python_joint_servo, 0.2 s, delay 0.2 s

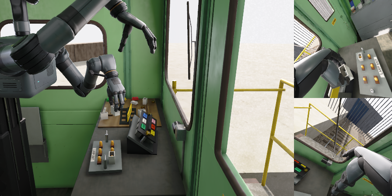R joints 80 65 -35 95 -108 100 -139, 562 -152 519, 0 0 -100, 100 0 0, 96, tips 17 -13 122, 29 106 123, 6 107 125, -18 107 121. L joints 19 25 -34 134 35 -92 8, 440 19 224, -1 1 -100, -60 80 1, 39, tips 17 -18 123, 26 -74 125, 6 -74 124, -13 -42 56. Torso joints 776. Base. Camera 655 -1095 639, -5 95 -31, 100 6 1
right.servo_j([1.400, 1.129, -0.604, 1.654, -1.882, 1.740, -2.430])
right.gripper.move(0.096)
right.move_thumb(0.017, -0.013, 0.122)
right.move_index(0.029, 0.106, 0.123)
right.move_middle(0.006, 0.107, 0.125)
right.move_ring(-0.018, 0.107, 0.121)
left.servo_j([0.331, 0.444, -0.594, 2.344, 0.614, -1.597, 0.147])
left.gripper.move(0.039)
left.move_thumb(0.017, -0.018, 0.123)
left.move_index(0.026, -0.074, 0.125)
left.move_middle(0.006, -0.074, 0.124)
left.move_ring(-0.013, -0.042, 0.056)
torso.move(0.776)
base.move(0.000, 0.000, 0.000)

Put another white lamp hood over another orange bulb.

right.servo_j([1.399, 1.129, -0.603, 1.654, -1.881, 1.739, -2.430])
left.servo_j([0.396, 0.368, -0.808, 2.172, 0.650, -1.440, -0.031])
left.gripper.move(0.025)
left.move_thumb(0.018, -0.033, 0.120)
left.move_index(0.025, -0.066, 0.123)
left.move_middle(0.006, -0.066, 0.122)
